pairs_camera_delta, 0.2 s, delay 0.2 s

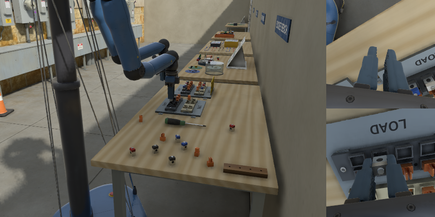R 46 -71 1630, 0 94 34, 26 -33 91, 21. L 2 -200 1903, -1 94 35, 82 -20 54, 14. Base. Camera 564, 0 -94 -34

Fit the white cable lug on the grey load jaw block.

R: position x=+0 y=+2 z=+0 rotation rx=+0.2 ry=-0.1 rz=-0.1 grip=-21 | L: position x=+0 y=+0 z=-1 | base forward=+0 left=+0 turn_left=+0.0
